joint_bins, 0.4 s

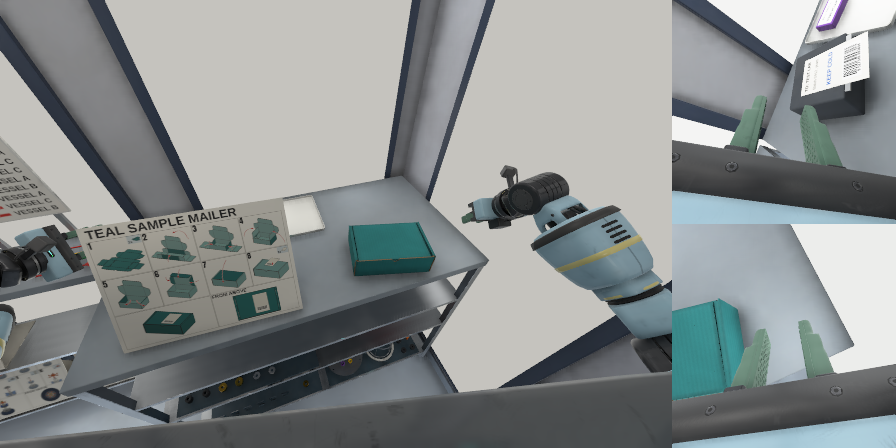R joints 43 50 -23 93 47 -75 18, 566 -436 161, 58 0 -81, -1 -100 -1, 30. L joints 29 41 15 71 82 -56 -118, 572 553 169, 88 -31 -36, -46 -30 -84, 36. Torso joints 518. Base. Head -5 42. Camera 93 -7 600, 74 -6 -67, -9 -100 0

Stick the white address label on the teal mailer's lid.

128 128 128 128 128 128 128 71 121 109 143 108 165 115 54 83 128 128 128 128 128 128
